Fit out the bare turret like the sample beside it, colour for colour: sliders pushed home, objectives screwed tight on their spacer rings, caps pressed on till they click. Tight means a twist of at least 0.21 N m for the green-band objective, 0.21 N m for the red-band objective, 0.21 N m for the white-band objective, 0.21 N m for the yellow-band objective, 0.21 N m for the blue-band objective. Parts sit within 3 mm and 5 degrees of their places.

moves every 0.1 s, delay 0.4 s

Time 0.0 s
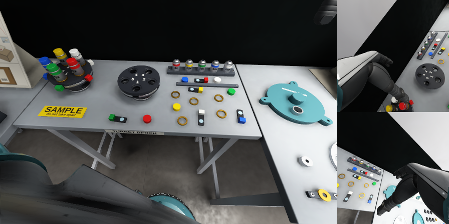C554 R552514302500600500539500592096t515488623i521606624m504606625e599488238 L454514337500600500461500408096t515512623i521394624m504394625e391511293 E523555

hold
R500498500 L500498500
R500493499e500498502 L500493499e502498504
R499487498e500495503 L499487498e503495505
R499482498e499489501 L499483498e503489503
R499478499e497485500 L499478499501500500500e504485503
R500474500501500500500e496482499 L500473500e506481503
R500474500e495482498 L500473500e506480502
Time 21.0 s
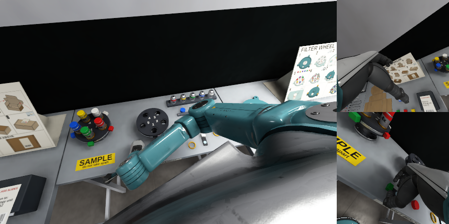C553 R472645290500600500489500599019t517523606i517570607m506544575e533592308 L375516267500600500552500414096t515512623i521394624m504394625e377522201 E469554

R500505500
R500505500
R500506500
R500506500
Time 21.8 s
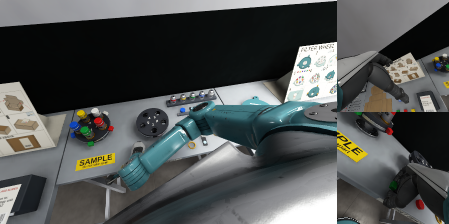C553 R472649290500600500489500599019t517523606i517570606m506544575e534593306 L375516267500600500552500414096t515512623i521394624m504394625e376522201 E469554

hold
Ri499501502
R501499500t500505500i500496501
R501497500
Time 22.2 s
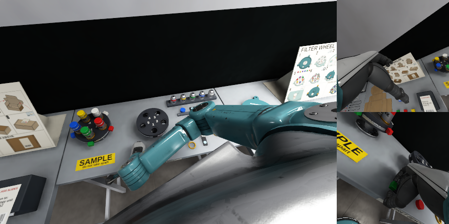C553 R472649290500600500489500599019t517523606i517570607m506544575e534593306 L375516267500600500552500415096t515512623i521394624m504394625e377522201 E469554

R501496500500500501500i501494500
Ri501494500
Rt500502500i501494500
R500500500i500494500
Rt500503500i500494500
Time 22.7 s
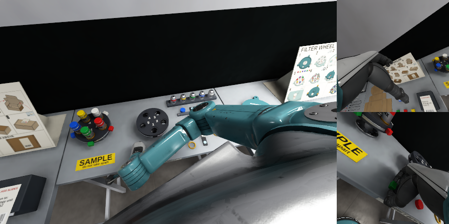C553 R472649290500600500489500599016t517525607i517569608m506544575e534593306 L375516267500600500552500415096t515512623i521394624m504394625e377522201 E469554

Rt500501499i500497498m500500499
Rt501504497i501495496m500500497
Rt501508496i502492494
Rm500500497
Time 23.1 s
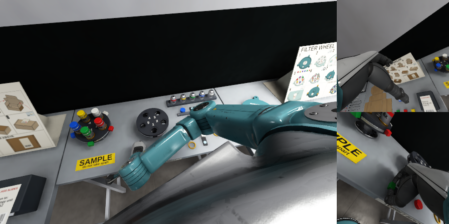C553 R472648290499600500489500599009t517529607i518562609m506544575e535593307 L375516267500600500552500414096t515512623i521394624m504394625e377522201 E469554

Rt500509496i502489495m500500497
Rm500500497
R500497500t500508496m500500497
R500491500m500500497
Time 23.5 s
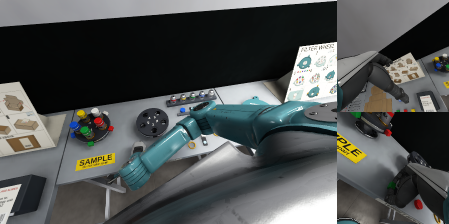C553 R472648290499600500489500599008t518530606i518561608m506544573e535593307 L375516267500600500552500414096t515512623i521394624m504394625e377522201 E469554

R503486500500493500500
R509484499500478500500m500500497
R515484498500465499500e525474531
R518486498500458499500m500500497e532467535
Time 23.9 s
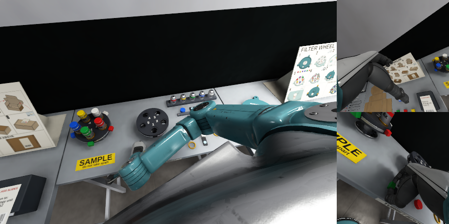C553 R472647290499600500489500599007t518531607i518561609m506544569e535593307 L375516267500600500552500415096t515512623i521394624m504394625e377522201 E469554

R519488498500457500500e537464532
R519490498500457500500e539461528
R518490499499456499500m500501499e539457523
R518491501499456499500e538455519
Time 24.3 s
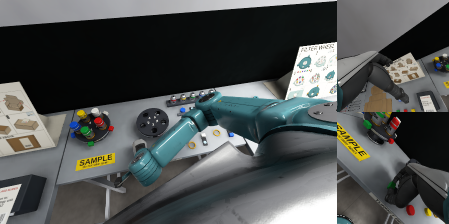C553 R475641290500600500460500592007t518531607i518561609m506544565e541587315 L375516267500600500552500414096t515512623i521394624m504394625e377522201 E469554

R517492503499457500500e533453515
R516494506499458500500e523451512
R513495509499463500500e511454509
R507498511499475500500e505470505
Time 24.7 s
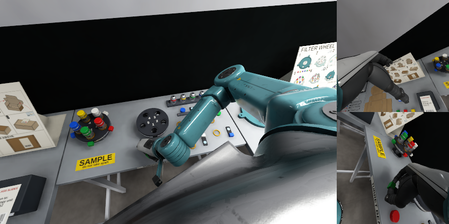C553 R483636289500600501413500549007t518531607i518561609m506544563e556570327 L375516267500600500552500414096t515512623i521394624m504394625e377522201 E469554

R502500510499487500500e501485502
R500501507e499494501
R500501504500499499500e499497501
Re499499500
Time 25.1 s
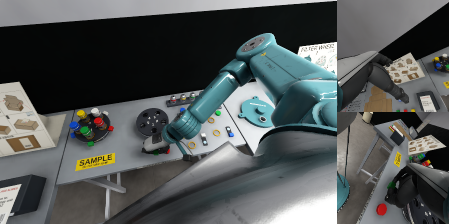C553 R490633291500600501400500491007t518531607i518561609m506545563e566551332 L375516267500600500552500414096t515512623i521394624m504394625e377522201 E469554

hold
hold
hold
hold
